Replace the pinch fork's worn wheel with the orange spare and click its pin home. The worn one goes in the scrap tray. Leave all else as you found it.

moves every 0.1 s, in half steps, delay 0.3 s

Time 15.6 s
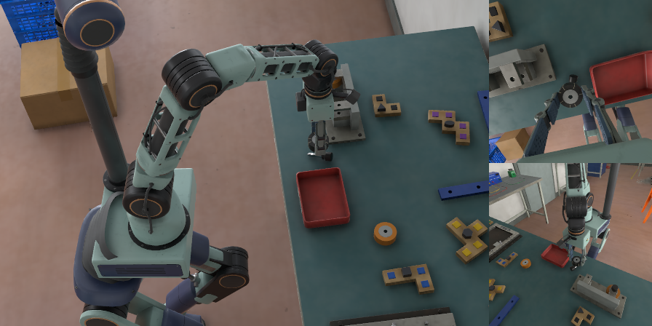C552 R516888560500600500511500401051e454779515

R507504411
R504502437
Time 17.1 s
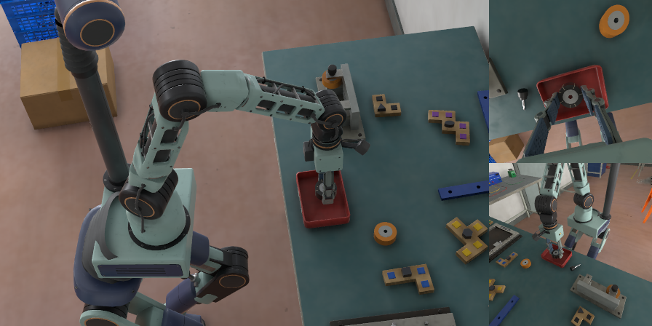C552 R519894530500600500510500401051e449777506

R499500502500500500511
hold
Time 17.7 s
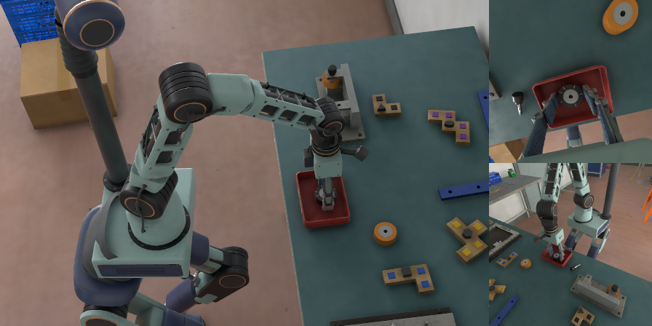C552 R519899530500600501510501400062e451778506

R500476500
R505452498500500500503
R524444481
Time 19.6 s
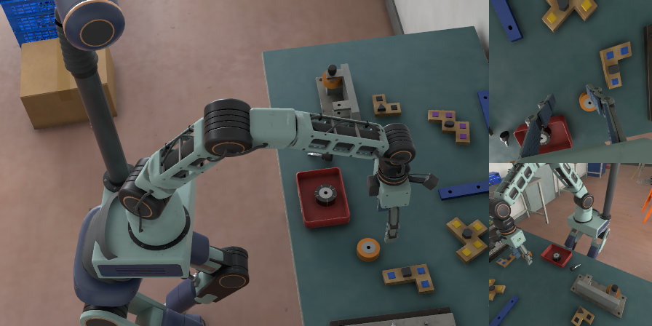C552 R552890503500600500511500401075e470791493

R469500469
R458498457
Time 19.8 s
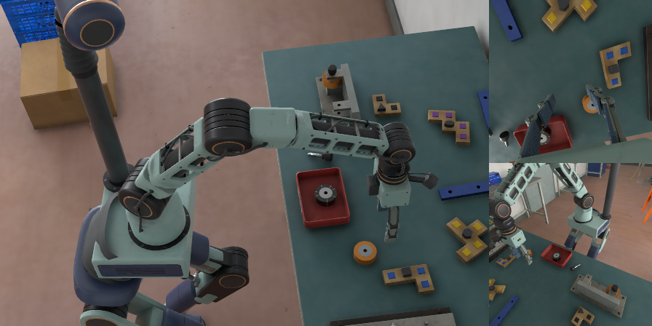C552 R552890503500600500511500401075e470791494

R457498454
R466498464
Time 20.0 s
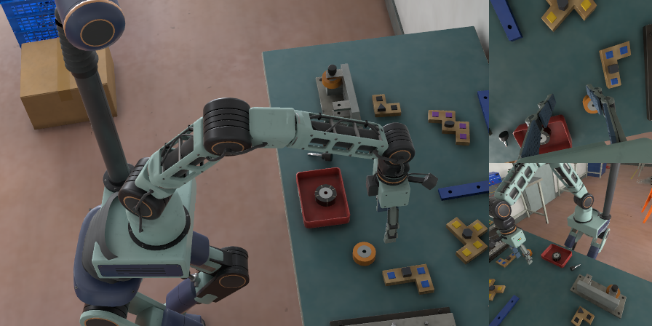C552 R551890502500600499511500401075e469790493

R479500477
hold
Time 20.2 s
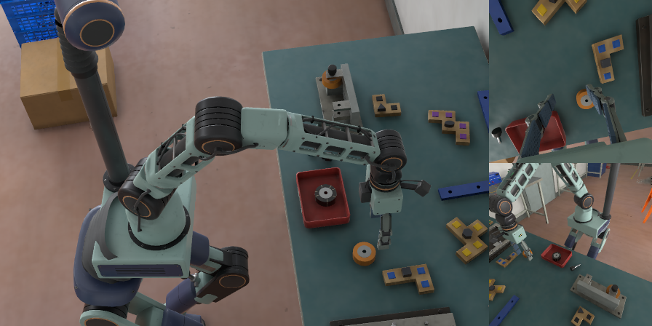C552 R546890498500600500511500401075e465787492

R497500497500502500500
hold
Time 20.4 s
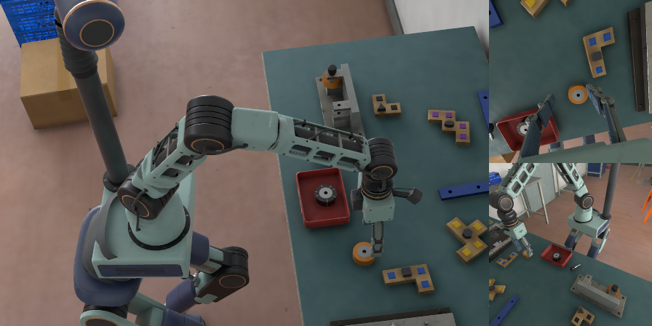C552 R542890493500600500511500401075e462786491

hold
hold
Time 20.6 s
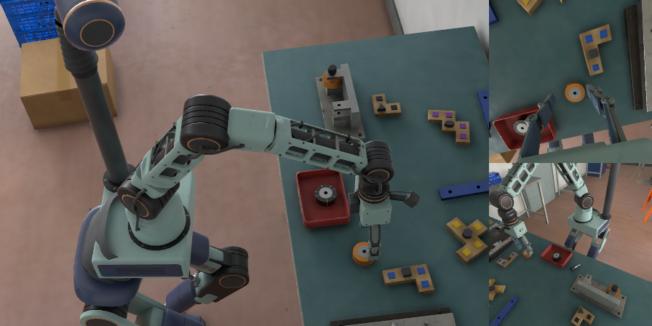C552 R541890492500600500511500401075e461785491

R492512493502498501500
R485524484502498501490
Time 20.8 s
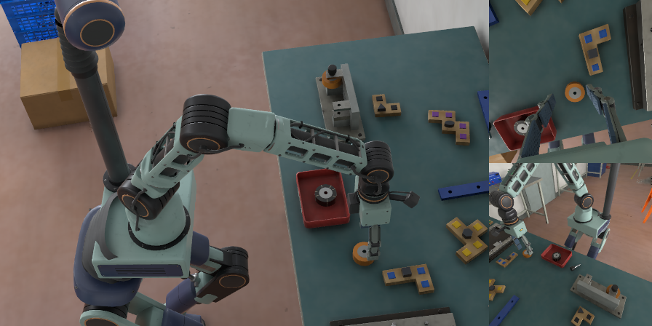C552 R541890492500600500510500400075e461785491

R487536484
R494542493499500502487
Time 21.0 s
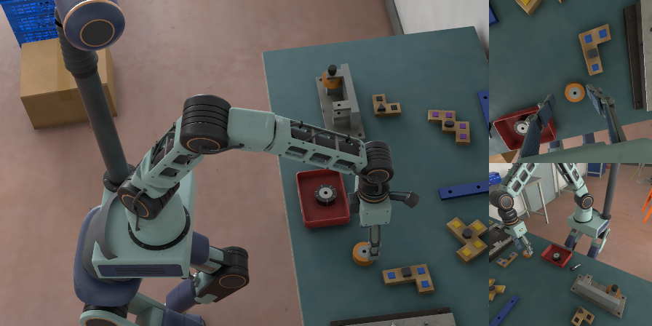C552 R541890492500600500510500401075e461785491

R498536499
R499520502
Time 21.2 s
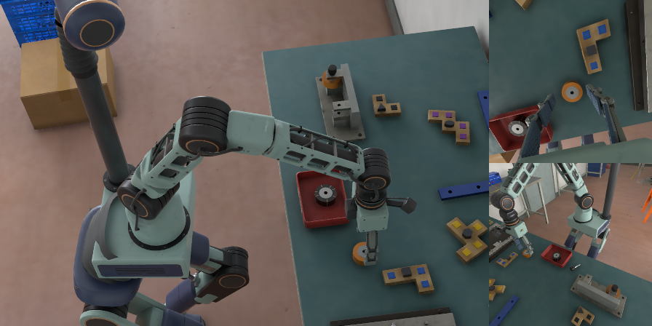C552 R539893490500600501511501401072e460785490

R500508500
hold
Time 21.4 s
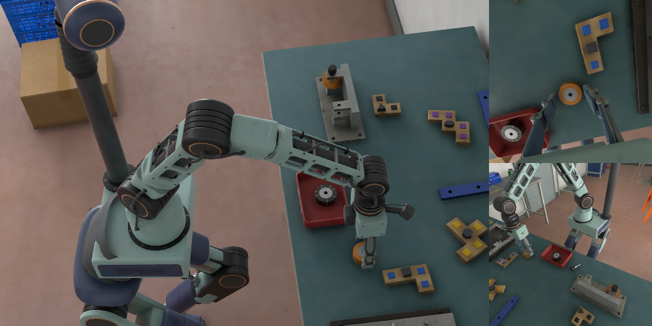C552 R539898489499600500511501401061e462786489

hold
R500500500501500498460
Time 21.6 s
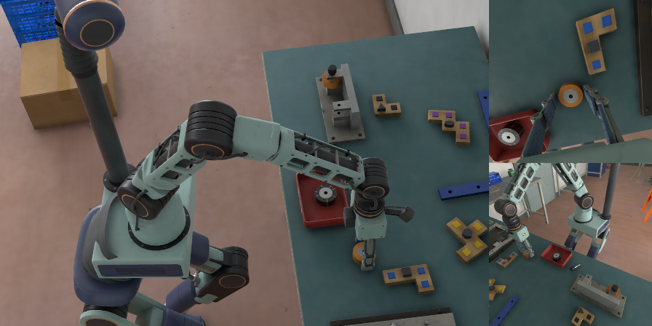C552 R539900490499600500511500401061e463787489

R500500500500500500460
R500500500500500500460
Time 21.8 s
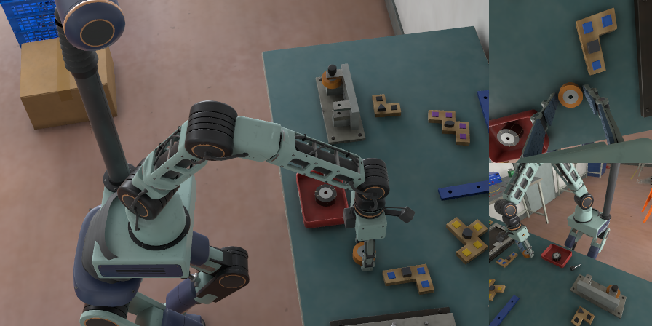C552 R539900489499600500511500401061e463787489

R500500500500500500460
R500500500500500500490
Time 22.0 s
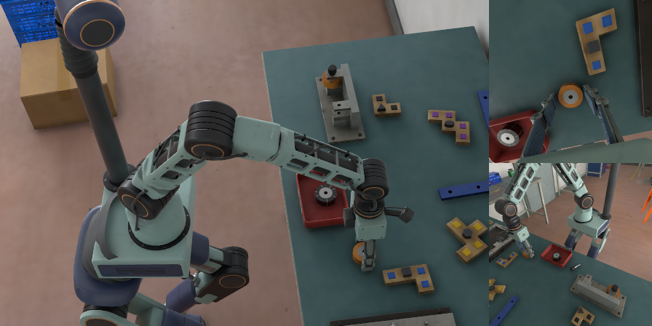C552 R539900489500600501511501401058e463787489

R500500500500500500490
R500500500500500500490
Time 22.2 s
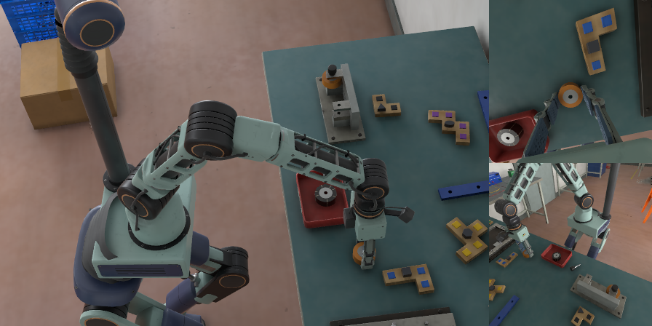C552 R539900489500600501511501401051e463787489

hold
hold
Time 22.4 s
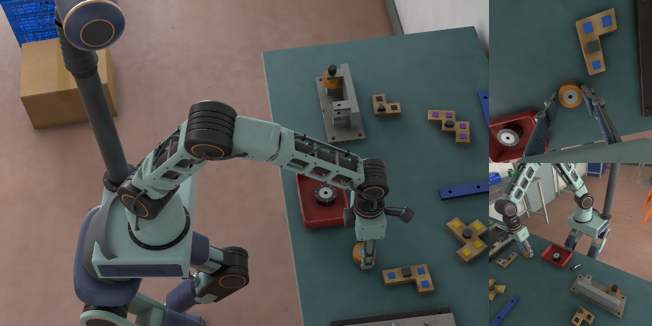C552 R539900489499600500511501401051e463787489

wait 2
R500476500
R498450506
R492438529
R485444558499500502500
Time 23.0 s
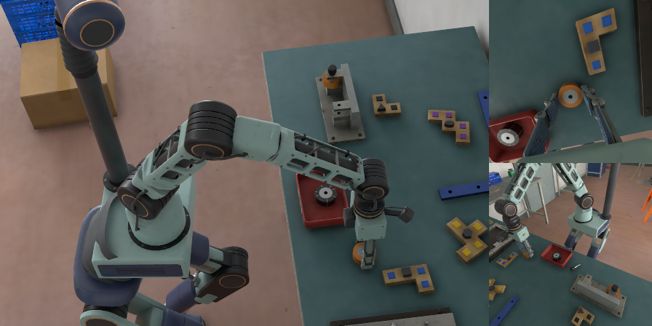C552 R539899489499600501511501401051e463787489

R477464585499500504500
R472488599499500504500
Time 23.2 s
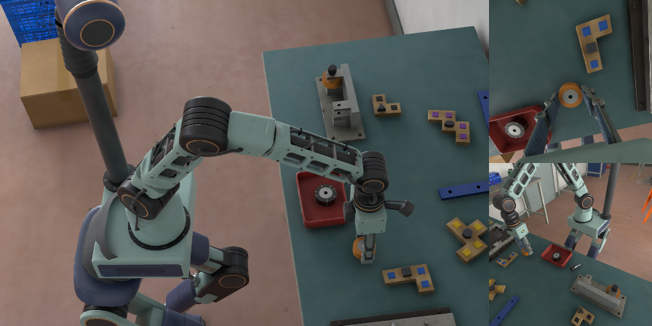C552 R538893491500600500511501401051e461785490

R470500604501500504500
R470500606501500504500
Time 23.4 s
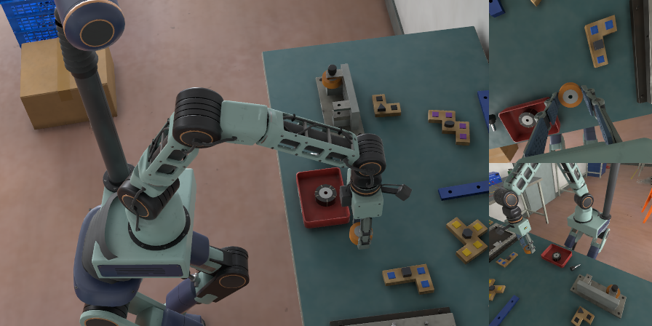C552 R536887498499600500511500401051e457783494

R470500606501500504500e500496523
R470498606501500504500
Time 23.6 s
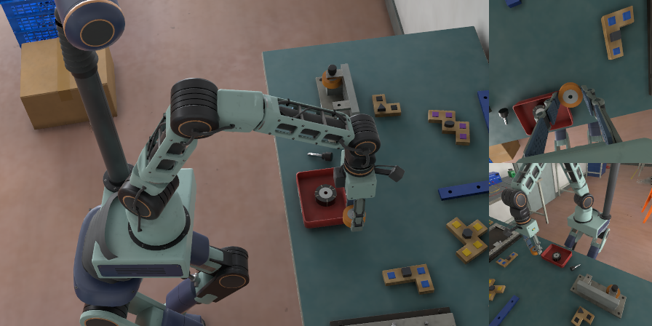C552 R533887509498600499511499401051e456781498

R470500606
R470500606501500504500
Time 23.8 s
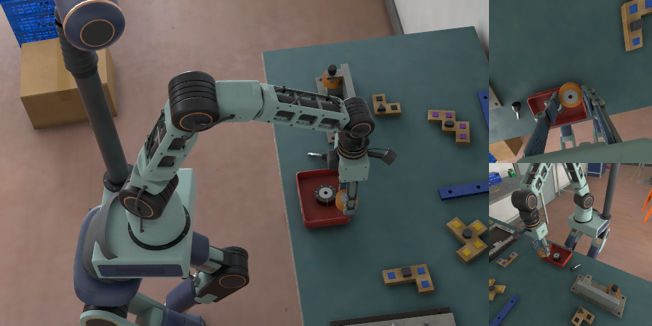C552 R529887521496600499511499401051e455780502

R470500606
R470500604501500504500
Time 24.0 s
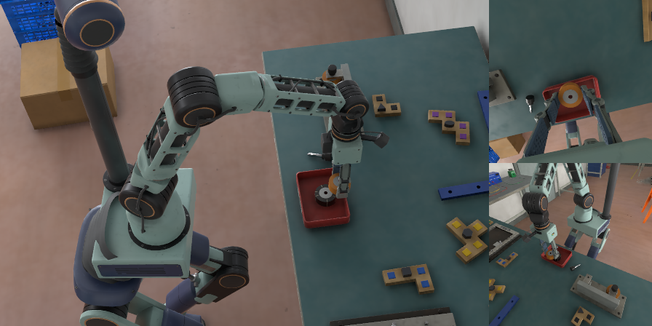C552 R526887533495600499511499401051e455780504

R470500606
R470500604501500503500
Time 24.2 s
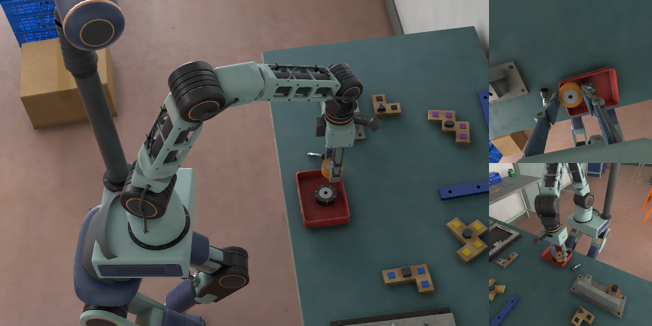C552 R523887544493600498511499401051e456780508

R470500606501500504500
R476500602
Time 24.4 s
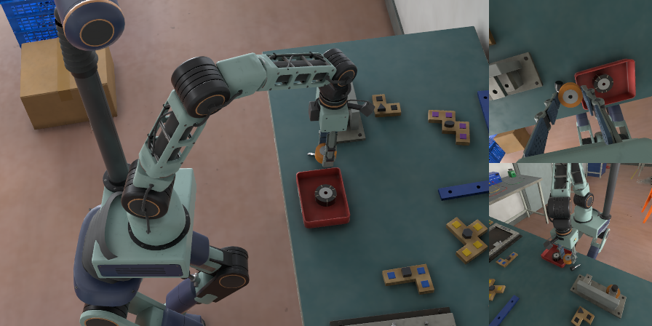C552 R519887556492600498511499401051e458781511

R494500592501500503500
R514500578501500503500e546532532
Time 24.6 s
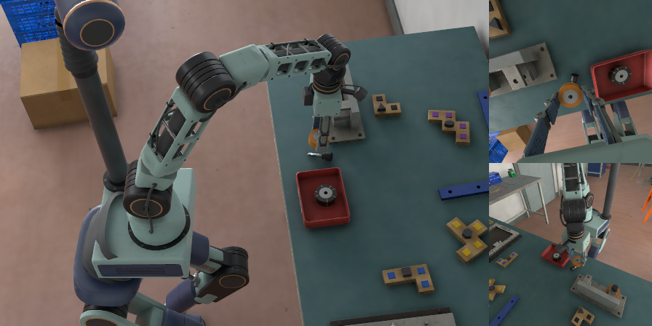C552 R516887567491600498511499401051e460782515

R527502544
R525500513
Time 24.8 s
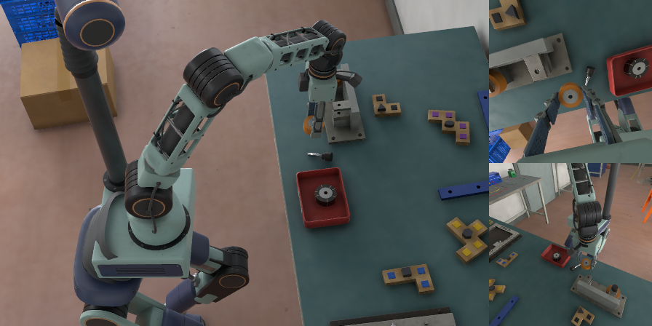C552 R513887578490599498511499401051e463784520

R515498501
hold
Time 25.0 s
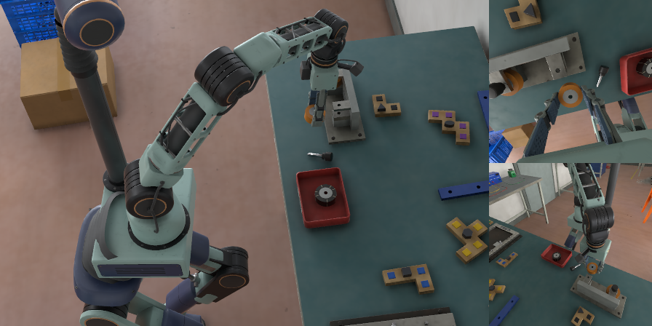C552 R516887586488599498510499401051e468788524

hold
hold
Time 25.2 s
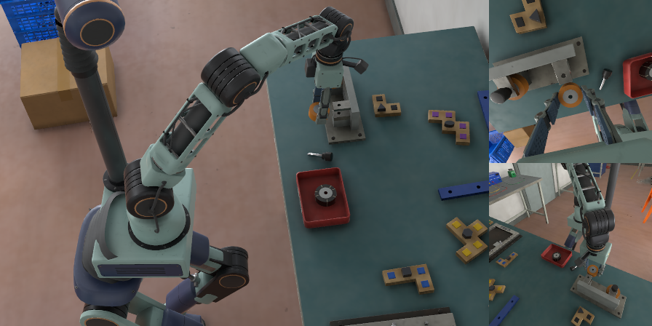C552 R518887586488599498510499401051e471790525

hold
hold
hold
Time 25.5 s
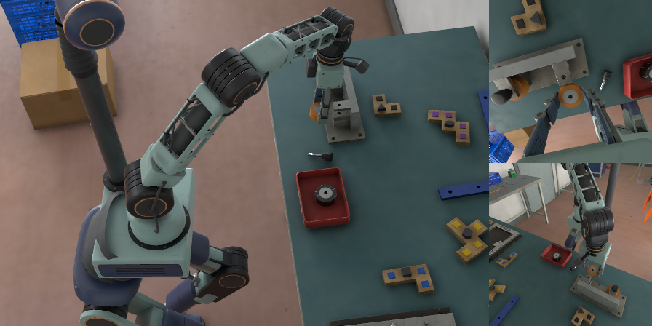C552 R518887586489599498510499401051e471790525

R504500501
R508498501502500501500
R510498502
R510498502502500501500
